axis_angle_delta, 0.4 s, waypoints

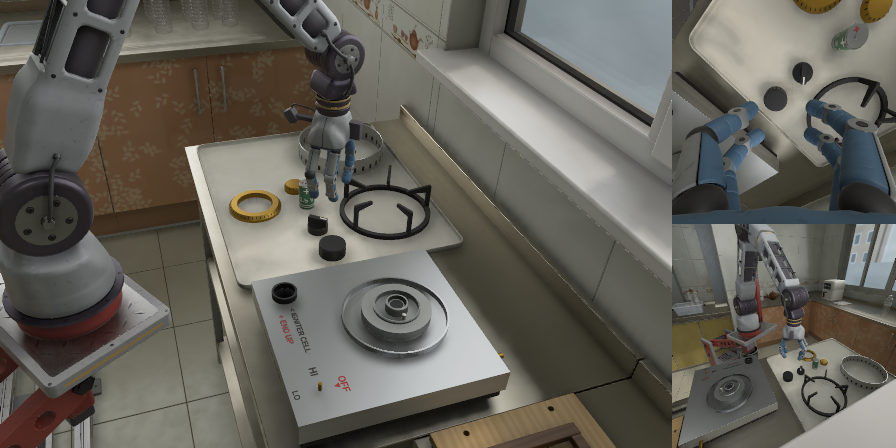R 753 -143 151, 0 0 -100, 94 34 -1, 53, tips 18 -36 147, 18 32 147, -18 32 147, -18 -32 147. Base. Camera 11 -777 775, 62 52 -59, 65 -76 3

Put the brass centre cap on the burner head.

position: 7.5 14.3 -3.1; rotation: 0.00 0.00 -1.00 23.9; gripper: 4.7; thumb: 0.0 0.5 0.0; index: 0.0 -0.1 0.0; middle: 0.0 -0.1 0.0; ring: 0.0 0.1 0.0
base: 0.0 0.0 0.0
